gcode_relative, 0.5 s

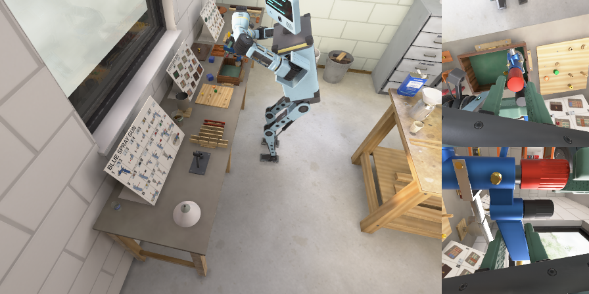R 491 -47 1097, 8 100 6, -25 -3 97, 28. L 414 -58 1152, -1 2 -100, 43 90 1, 31. Base. Camera 255 1608 2079, 10 -60 -79, -98 -18 1

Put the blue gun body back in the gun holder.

T1 G91 G1 X0.0 Y0.0 Z0.0 A0.0 B0.0 C0.0 S0.2
T2 G91 G1 X0.2 Y-0.1 Z0.6 A-0.3 B-0.8 C57.2 S30.8
